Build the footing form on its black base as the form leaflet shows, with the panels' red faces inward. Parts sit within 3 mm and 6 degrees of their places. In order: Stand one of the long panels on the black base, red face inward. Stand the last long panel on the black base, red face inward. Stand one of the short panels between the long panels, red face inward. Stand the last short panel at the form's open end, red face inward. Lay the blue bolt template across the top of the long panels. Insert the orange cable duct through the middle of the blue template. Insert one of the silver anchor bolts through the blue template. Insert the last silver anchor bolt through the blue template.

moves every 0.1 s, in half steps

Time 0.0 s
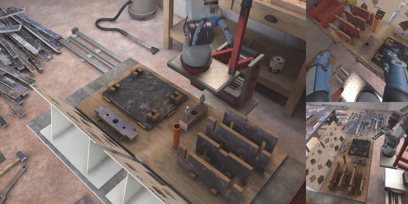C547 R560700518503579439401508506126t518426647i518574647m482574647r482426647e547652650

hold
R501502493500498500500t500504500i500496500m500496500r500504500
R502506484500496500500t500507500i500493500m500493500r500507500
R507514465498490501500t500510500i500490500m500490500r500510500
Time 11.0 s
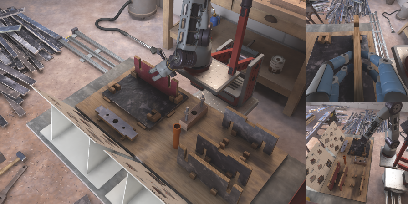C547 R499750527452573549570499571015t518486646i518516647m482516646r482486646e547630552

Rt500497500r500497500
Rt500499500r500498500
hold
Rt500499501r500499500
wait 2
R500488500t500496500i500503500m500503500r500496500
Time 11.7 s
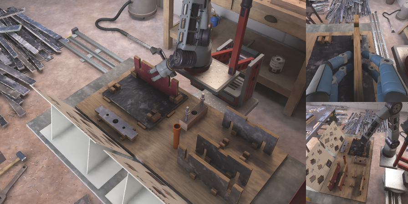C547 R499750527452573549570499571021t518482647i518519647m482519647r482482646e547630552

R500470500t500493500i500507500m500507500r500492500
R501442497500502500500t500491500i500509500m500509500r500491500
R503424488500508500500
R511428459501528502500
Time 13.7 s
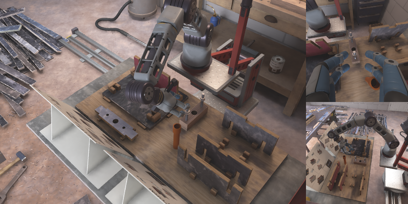C547 R523730454560571538554500416040t518472647i518528647m482528647r482473646e524656512

R525500416500566500500
R527500415499566498500
R527502415499566498500
R528500417500566500500
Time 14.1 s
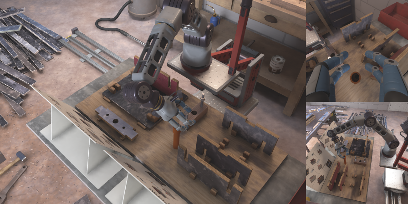C547 R529730436571570508511500401040t518472647i518528647m482528647r482473646e523657512

R530500416500566500500
R532500415498566501500
R532504415498566501500
R531508413498566501500
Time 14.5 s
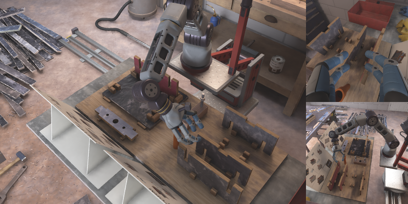C547 R535730418568570477467501406040t518472647i518528647m482528647r482473646e526654514

R532512415498564501500
R531520420498560501500
R533526428499554503500
R524530449499536503500
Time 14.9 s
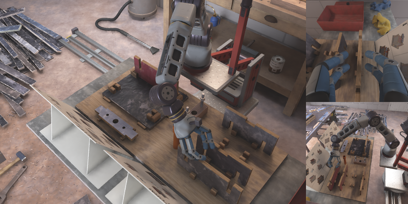C547 R541734401554569453434501425040t518472647i518528647m482528647r482473646e533652514

R513528475499518503500
R503520492
R502508499500502500500
hold
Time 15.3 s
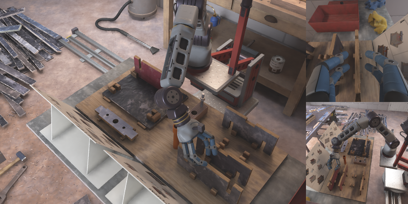C547 R542737399552569450430500428040t518472647i518528647m482528647r482473646e535653512

hold
hold
R502508499t500504500i500496500m500496500r500503500
R505520496t500506500i500495500m500495500r500504500
R508540492i500495500m500495500r500504500
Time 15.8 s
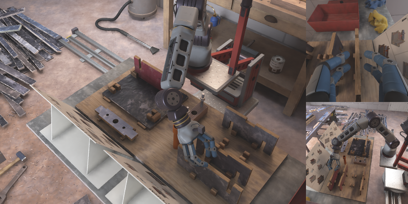C547 R543740399552570450430500428032t518476647i518525647m482525647r482475646e534654512

R511554489t500506500i500495500m500495500r500504500
R512560488t500505500i500495500m500495500r500504500
R513556490t500505500i500495500m500495500r500504500
R510544492t500505500i500495500m500495500r500504500
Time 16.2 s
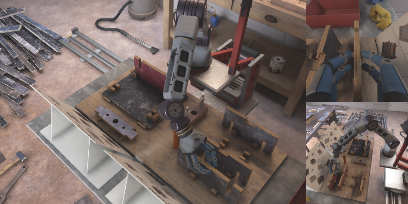C547 R545751397552570450430500428020t518483647i518519647m482519647r482480646e534658507

R507530495t500505500i500495500m500495500r500504500
R501514497t500505500i500494500m500495500r500504500
Rt500505500i500494500m500495500r500504500
Rt500501500i500499500m500499500r500504501
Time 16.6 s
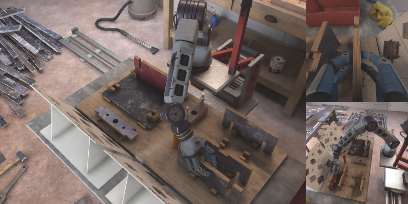C547 R546754396552569450430500428012t518487648i518515647m482515647r482484646e534660505

R500500500r500504500
Rr500505500
Rr500506499
Rt500514494i500480491m500481492r500517492
Rt500526486i500463479m500464479r500532480
Rt500533479i500454466m500454467r500543468
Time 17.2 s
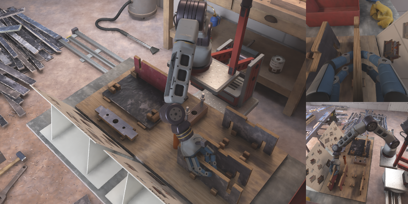C547 R546754396552570450430500428009t518489646i518514646m482514646r482489646e534660505

R500492500i500455467
R500480500m500456468
R500456500
R500430500
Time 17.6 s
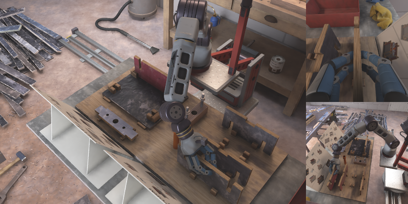C547 R546751396552570450430500428008t518489646i518513646m482513646r482489646e535659506

R497406503
R491394510
R485390521
R477392533
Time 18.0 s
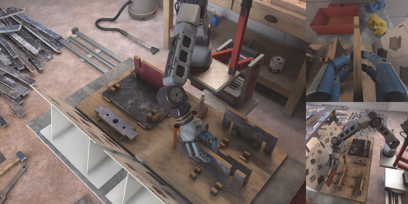C547 R544731398552570450430500428008t518489646i518513646m482513646r482489646e536651514

R468404548
R457416562
R449434574501500502500
R444450582
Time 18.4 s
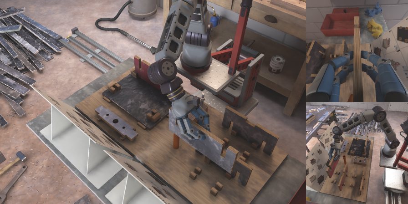C547 R536713410551570450430500428008t518489646i518513646m482513646r482489646e535642526

R440468588
R434480591
R435490593503500501500
R436498594
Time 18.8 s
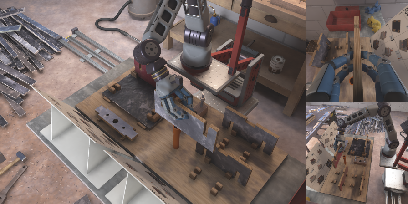C547 R523709428551570450430500429008t518489646i518513646m482513646r482489646e533636539

R436500594503498501500
R435502593
R435502593503500501500
R436502594503500501500
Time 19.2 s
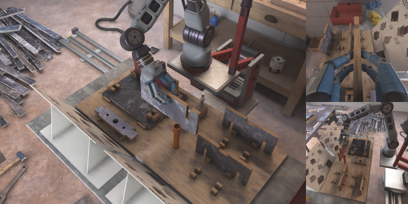C547 R510709447550571451430500428008t518489646i518513646m482513646r482489646e532633549

R436500594
R435500593
R435502593503500501500
R435502593
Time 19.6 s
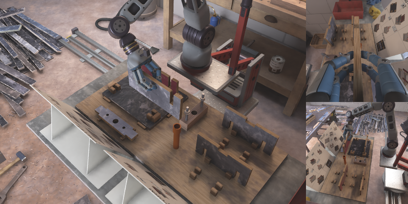C547 R496710466550572451430500428008t518489646i518513646m482513646r482489646e530631557

R435506593
R435512593503498501500
R436522590
R437534587
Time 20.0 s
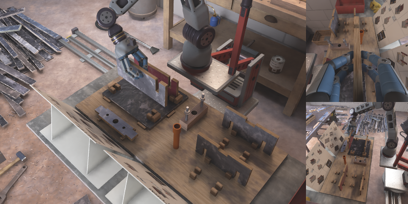C547 R483712485550572452431501428008t518489646i518513646m482513646r482489646e526631562

R444554578501500502500
R453572568
R466586549503500501500
R479590528503500501500
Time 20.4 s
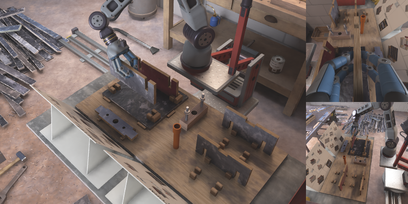C547 R473726499550573452430500428008t518489646i518513646m482513646r482489646e517634563

R492578512
R497554503
R498528501
R500510500
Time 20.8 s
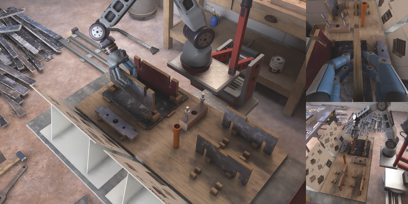C547 R472738500549573453430501428008t518489646i518513646m482513646r482489646e511637561

hold
hold
R502508499499500503500
R503520501
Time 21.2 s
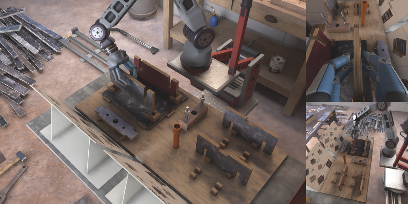C547 R472739500549574453430500428008t518489646i518513646m482513646r482489646e511637561

R503526501499500503500
R502524499
R507516495
R510510492
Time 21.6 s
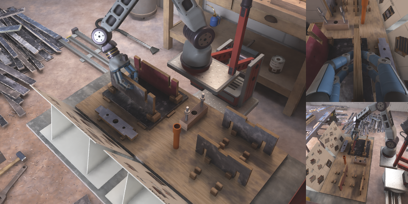C547 R473744500548574452430499428008t518489646i518513646m482513646r482489646e510638560

R506506493499500498500
R499508498497500497500
R495514504493500494500
R496516506493500494500
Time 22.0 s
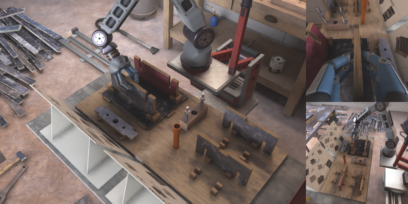C547 R473745499549572451430499428008t518489646i518513646m482513646r482489646e508639559

R495520504
R497520503
R497518503
R499510503
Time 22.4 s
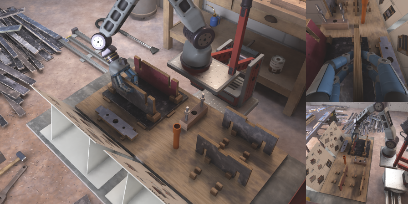C547 R472749500550570450430499428008t518489646i518513646m482513646r482489646e504641559

hold
R500500500
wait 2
R500500500t500517492i500474487m500475487r500524488
Rt500500501i500499500m500499500r500501500
Rt500499500i500501500m500501500r500499500
hold
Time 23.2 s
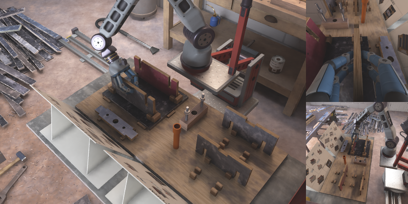C547 R472750500550570450430499428013t518487647i518516647m482516647r482487646e504641559

Rt500500499r500500499
Rt500499499i500500499m500500499
Rt500496499i500503499m500503499r500497499
Rr500497500
Ri500503500r500497500
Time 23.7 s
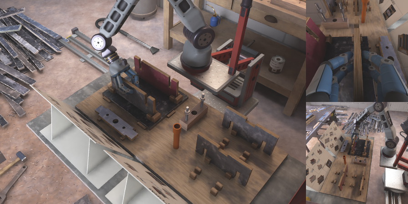C547 R472750500550570450430499428019t518483646i518518646m482518646r482484646e504641559

Rt500499501i500501501m500501501r500498501
Rt500499501r500498501
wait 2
R500486500t500498500i500501500m500501500r500498500
R500470500t500494500i500505500m500505500r500494500
R506440498t500491500i500508500m500508500r500491500
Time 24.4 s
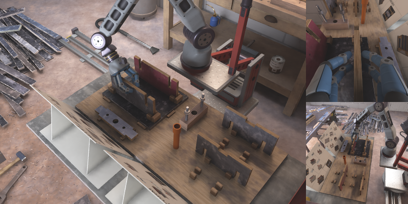C547 R472747500550570450430499428024t518480646i518520647m482520647r482480647e506640559

R515422494t500492500i500508500m500508500r500492500
R546424481
R578446465r500497500
R602466455
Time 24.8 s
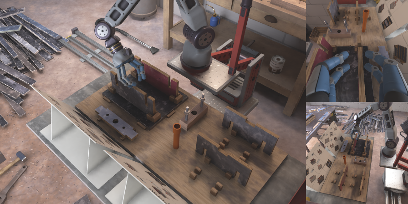C547 R481734496550571450430499428040t518472646i518528647m482528647r482473647e518634562

R609482454
R611490453
R611494453502500499500
R611498453
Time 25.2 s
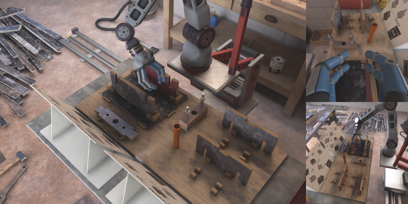C547 R503731487550571450430499428040t518472646i518528647m482528647r482472647e532629563

R609498454
R609498454
R609498454
R610498452500500500500
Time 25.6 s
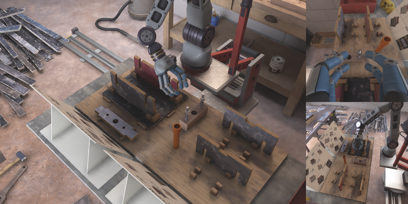C547 R526731478550571451430499428040t518472646i518528647m482528647r482472647e542627565

R608498452
R611498453
R608498452500500500500
R610498452
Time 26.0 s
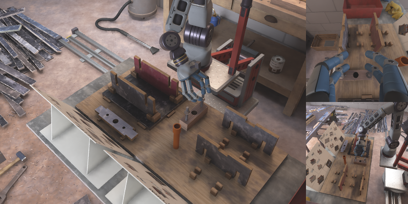C547 R548730468550572451430500428040t518472646i518528647m482528647r482472647e549627566

R608498452
R610498452
R607500451500500500500
R609502450
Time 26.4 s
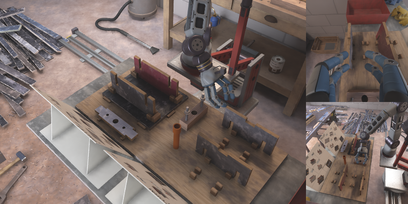C547 R571730459550572451430500428040t518472646i518528647m482528647r482472647e552627563

R607508451
R600518454
R585526460
R557530470
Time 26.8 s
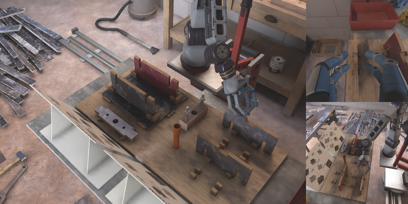C547 R591733450550572451430500428040t518472646i518528647m482528647r482472647e557629554

R527528482
R508518492500500500500
hold
R500500500
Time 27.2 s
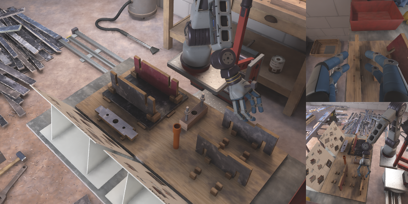C547 R595737448550572451430500428040t518472646i518528647m482528647r482472647e558630550

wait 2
R501508497t500503500i500496500m500496500r500504500
R505520496t500505500i500494500m500495500r500505500
R508540492m500495500r500505500
R511556489t500505500i500494500m500495500r500505500
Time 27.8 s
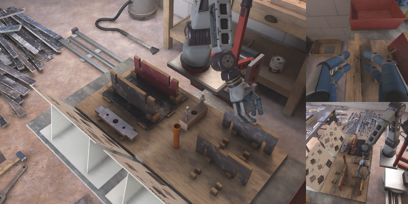C547 R595740447550572451430500428033t518476646i518524647m482524647r482475647e558631546

R512564488t500505500i500494500m500495500r500505500
R512560488t500505500i500494500m500495500r500505500
R508544492t500505500i500494500m500495500r500505500
R504530494t500505500i500494500m500495500r500505500
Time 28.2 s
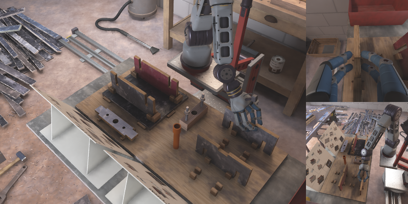C547 R598753445550572452430500428018t518482646i518517647m482518647r482482647e560635536

Rt500505500i500494500m500495500r500505500
R502504499t500505500i500494500m500495500r500505500
Rt500499500i500499499m500495500r500505500
Rt500506498i500489496m500491497r500508497
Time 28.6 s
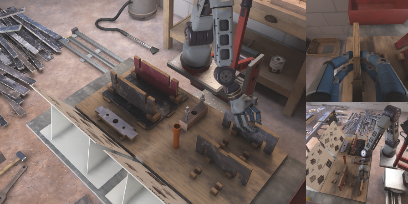C547 R598754445550572451430500428013t518485647i518514648m482514647r482486647e560636535

Rt500519491i500471485m500474486r500526486
Rt500531483i500458472m500460473r500540473
Rt500533479i500455466m500457468r500544468
hold
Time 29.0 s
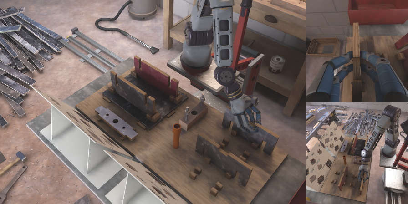C547 R598754445550572451430500428008t518488646i518512647m482512646r482488646e560636535

hold
R500486500t500531480r500542469
R500470500
R498440501
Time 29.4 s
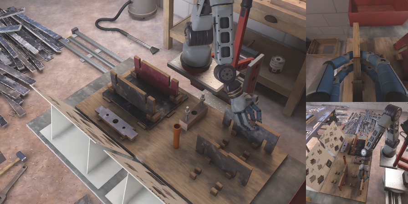C547 R598751444550572451430500428008t518488646i518512647m482512646r482488646e560635536

R493416503500496500500
R479398511500490500500
R461400521502480499500
R441412536502470499500
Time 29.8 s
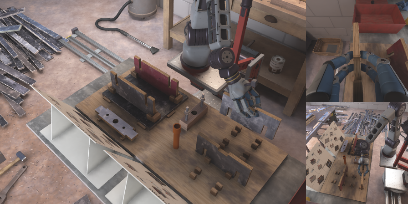C547 R593731448554572456437500422008t518488646i518512647m482512646r482488646e557630549

R423428543502464499500
R411442551500458500500
R405454553500454500500
R403466554500452500500
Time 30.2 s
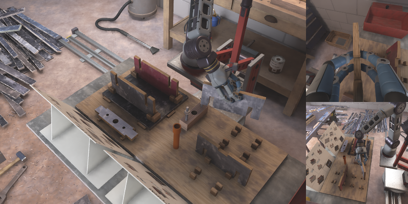C547 R575720458564572474462500407008t518488646i518512647m482512646r482488646e551628556

R401474555502450499500
R402480556501450497500
R400482557499450498500
R400484557500448500500
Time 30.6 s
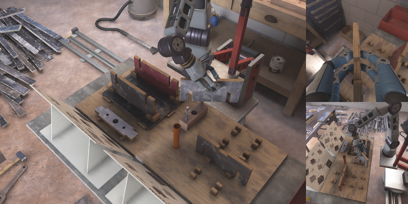C547 R555716471569572496495500400008t518488646i518512647m482512646r482488646e545630552

R401484555500448500500
R401484555502448499500
R402484556501450497500
R402484556499450498500
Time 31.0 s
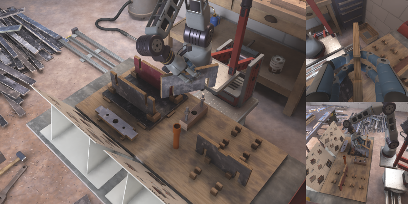C547 R535713483566572521529501404008t518488646i518512647m482512646r482488646e537633547

R402486556499448498500
R402490556500448500500
R404498556500448500500
R411508552499452498500
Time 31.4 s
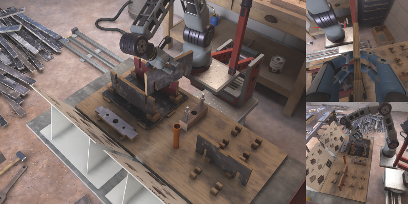C547 R515711495555573542560500420008t518488646i518512647m482512646r482488646e531635543

R425520543501458497500
R453528526502474499500
R479530511500486500500
R495520504
